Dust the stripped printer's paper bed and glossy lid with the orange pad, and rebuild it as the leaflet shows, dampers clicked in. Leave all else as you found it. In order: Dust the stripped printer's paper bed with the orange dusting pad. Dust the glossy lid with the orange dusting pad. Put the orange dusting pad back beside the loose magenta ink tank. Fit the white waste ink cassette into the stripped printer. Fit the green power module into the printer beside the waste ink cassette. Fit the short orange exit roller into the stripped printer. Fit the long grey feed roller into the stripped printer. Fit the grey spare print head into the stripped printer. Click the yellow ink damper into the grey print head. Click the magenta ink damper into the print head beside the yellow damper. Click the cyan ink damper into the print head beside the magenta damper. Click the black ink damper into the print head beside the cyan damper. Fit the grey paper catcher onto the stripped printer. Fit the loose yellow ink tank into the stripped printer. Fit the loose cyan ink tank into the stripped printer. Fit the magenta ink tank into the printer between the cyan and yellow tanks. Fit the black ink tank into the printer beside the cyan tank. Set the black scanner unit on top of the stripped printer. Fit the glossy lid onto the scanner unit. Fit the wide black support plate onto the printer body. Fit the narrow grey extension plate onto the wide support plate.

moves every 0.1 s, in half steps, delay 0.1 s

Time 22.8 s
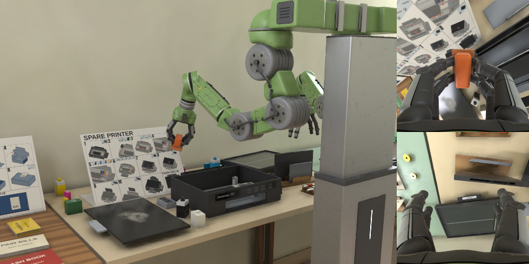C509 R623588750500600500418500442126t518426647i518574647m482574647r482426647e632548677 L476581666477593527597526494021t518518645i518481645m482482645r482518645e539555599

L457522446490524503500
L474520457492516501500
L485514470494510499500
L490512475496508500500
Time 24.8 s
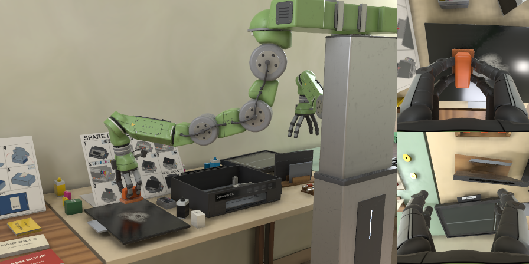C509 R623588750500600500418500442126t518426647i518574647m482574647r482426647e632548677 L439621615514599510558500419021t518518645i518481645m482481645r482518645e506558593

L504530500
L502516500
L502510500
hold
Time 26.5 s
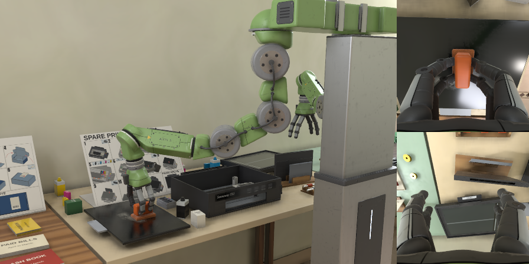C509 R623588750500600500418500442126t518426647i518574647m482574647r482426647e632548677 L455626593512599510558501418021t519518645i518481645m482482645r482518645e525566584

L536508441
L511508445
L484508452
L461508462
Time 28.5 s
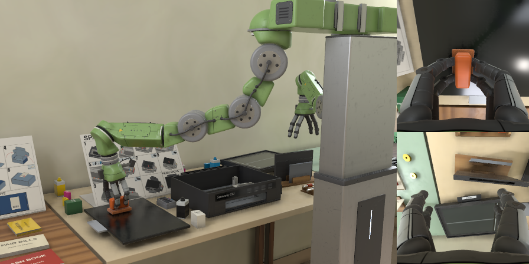C509 R623588750500600500418500442126t518426647i518574647m482574647r482426647e632548677 L429623608513599509558500418021t519518645i518482645m482482645r482518645e497553592

L504396498
L502402498
L502420500
L500442500
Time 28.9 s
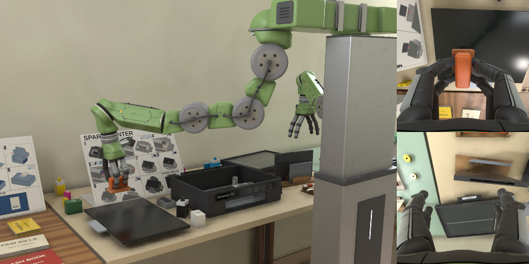C509 R623588750500600500418500442126t518426647i518574647m482574647r482426647e632548677 L429604608512599510558501419021t519518645i518482645m482482645r482518645e498545591

L502462500
L502478498
L504488498
L502494498
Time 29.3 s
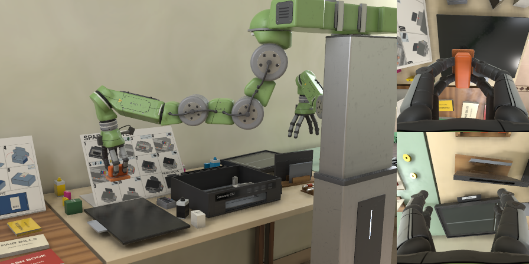C509 R623588750500600500418500442126t518426647i518574647m482574647r482426647e632547677 L429595608513599510558500419021t519518645i518482645m482482645r482518645e498540591

hold
hold
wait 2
L504496500
hold
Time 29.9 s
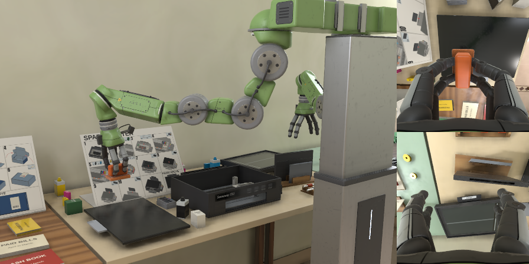C509 R623588750500600500418500442126t518426647i518574647m482574647r482426647e632548677 L429595608513599510558500419021t519518645i518482645m482482645r482518645e497540591

L504498500
hold
hold
hold
B506500500
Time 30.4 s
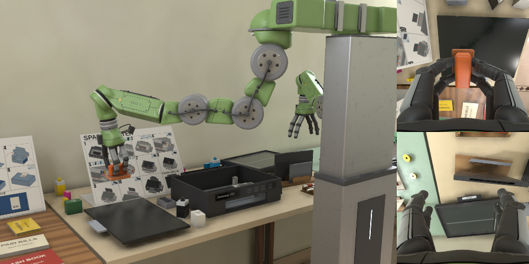C509 R623588750500600500418500442126t518426647i518574647m482574647r482426647e632548677 L429595608513599510558500419021t519518645i518482645m482482645r482518645e498540592

B516500500
B529499500
B539499500
B547499499
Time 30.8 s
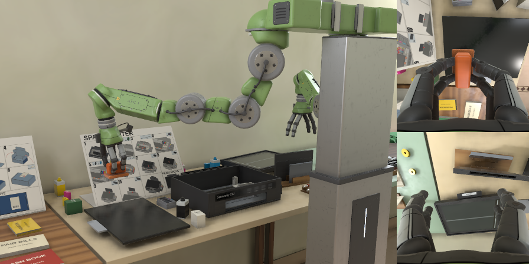C509 R619587755500600500418500442126t518426647i518574647m482574647r482426647e628548681 L426594613513599510558501419021t519518645i518482645m482482645r482518645e494540596

B551499499
B551499499
B548500500
B542500500
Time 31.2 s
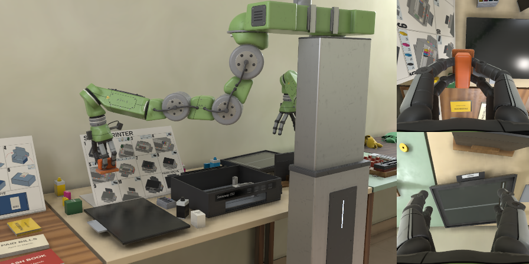C509 R605588776501600499418500442126t518426647i518574647m482574647r482426647e615548702 L412595635513599509558500418021t519518645i518482645m482482645r482518645e480540617

B533500500
B522499500
B510500500
hold
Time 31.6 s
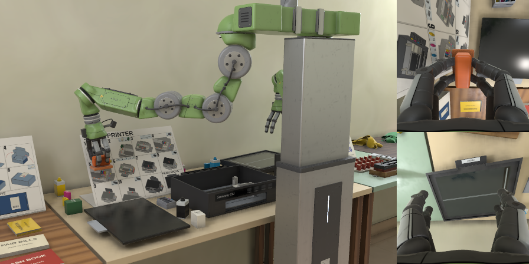C509 R600588784501600500418500442126t518426647i518574647m482574647r482426647e609547709 L406595642513599509558500418021t519518645i518482645m482482645r482518645e475540624

hold
hold
hold
hold
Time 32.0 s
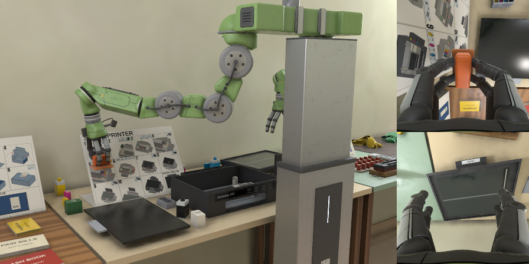C509 R601587782500600500418500442126t518426647i518574647m482574647r482426647e609547710 L407594641513599510558501418021t519518645i518482645m482482645r482518645e475540625

hold
hold
hold
hold
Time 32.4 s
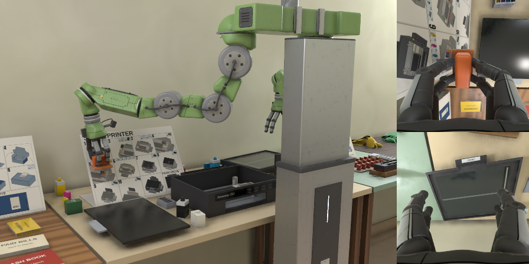C509 R600588783500600500418500442126t518426647i518574647m482574647r482426647e609548710 L406595642513599510558500418021t519518645i518482645m482482645r482518645e475540625

L504484498
L502468500
L500442502
L501418506
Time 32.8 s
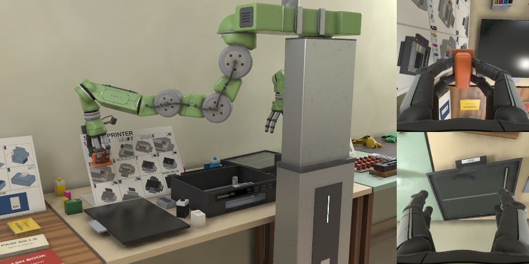C509 R600588783500600500418500442126t518426647i518574647m482574647r482426647e609548710 L407591642513599510558500418021t519518645i518482645m482482645r482518645e475538625

L506402523
L512402545500500502500e496444522
L515422572e497462534
R502500500e500502502 L516442592500500504500e500468544
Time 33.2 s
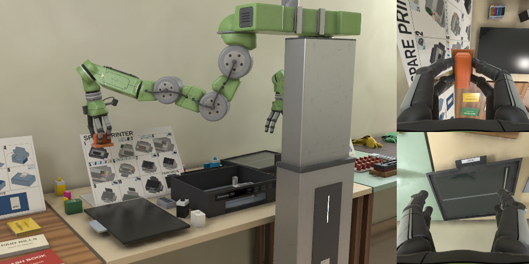C509 R600588783500600500418500442126t518426647i518574647m482574647r482426647e609547710 L408571651512599510558501418021t519518645i518482645m482482645r482518645e475525629

L517456604e499476550
L516460608500500504500e497482552
L518462608500500504500
L518460606500500504500
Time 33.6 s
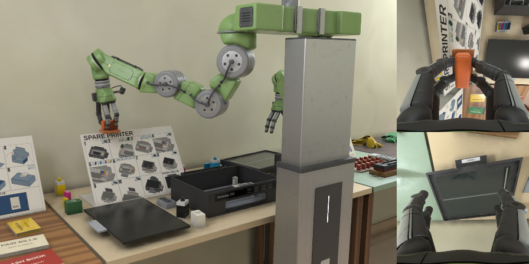C509 R600588783500600500418500442126t518426647i518574647m482574647r482426647e609548710 L411563672509599508558502418021t519518645i518482645m482482645r482518645e475521640

L521462604502500504500
L525462605502500504500
L530462605503500506500e505482555
L537462602505498507500e509492553
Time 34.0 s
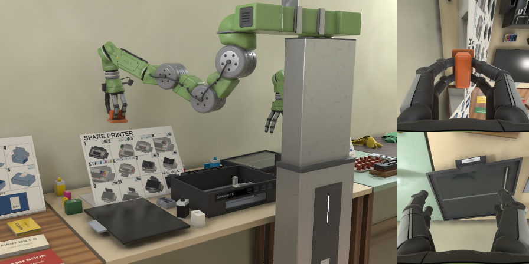C509 R600588783500600500418500442126t518426647i518574647m482574647r482426647e609548710 L415555694506599509558504418021t519518645i518482645m482482645r482518645e475515651

L548466595510496505500e518500542
Re500498504 L559466584514494503500e529502531
L567476558516492503500
L567482532516492503500
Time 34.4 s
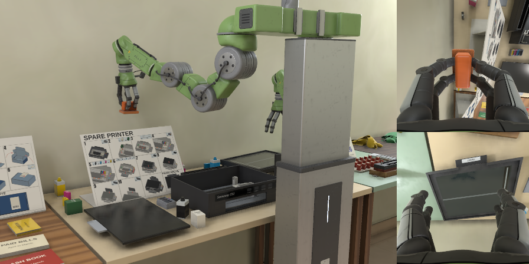C509 R600588783500600500418500442126t518426647i518574647m482574647r482426647e609548710 L426549712502599517561512421021t519518645i518482645m482482645r482518645e482515657

L551492511512494501500
L534496501508496499500
L528502497508496499500
L536504497508494499500
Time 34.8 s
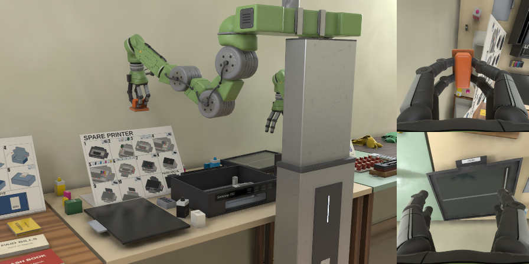C509 R600588783500600500418500442126t518426647i518574647m482574647r482426647e609548710 L435548714501597524564518425021t519518645i518482645m482482645r482518645e488519654

L558508505510488497500
L579512515511480495500
L592520531509472493500
L594524543505468490500
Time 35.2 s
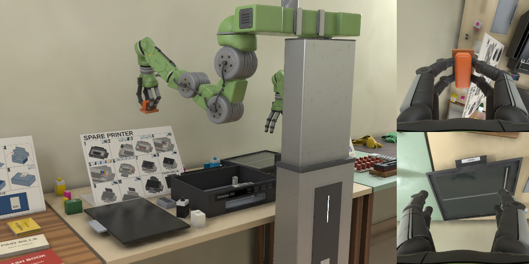C509 R600588783500600500418500442126t518426647i518574647m482574647r482426647e609548710 L449551717499595531573521436021t519518645i518482645m482482645r482518645e499526650

L588530552499466488500
L579532557497464488500
L571532559495464489500
L567532558495466489500
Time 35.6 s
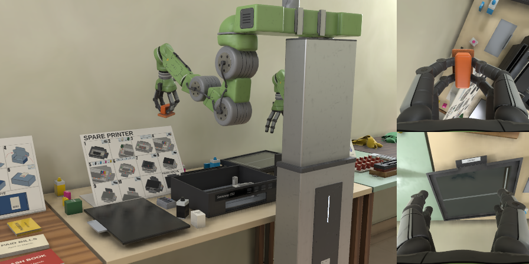C509 R600588783500600500418500442126t518426647i518574647m482574647r482426647e609548710 L466557729499596529589514456021t519518645i518482645m482482645r482518645e507528653

L565532560495466489500
L565532560493464491500
L565530562493464491500
L565530562493464491500
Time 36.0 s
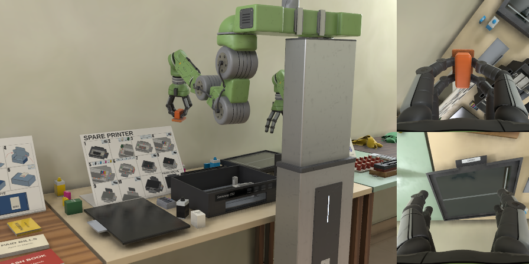C509 R600588783500600500418500442126t518426647i518574647m482574647r482426647e609548710 L479564742499597523598506479021t519518645i518482645m482482645r482518645e511527661

L563534562493464491500
L559540560495466493500
L550554549494470495500
L539570536496478498500
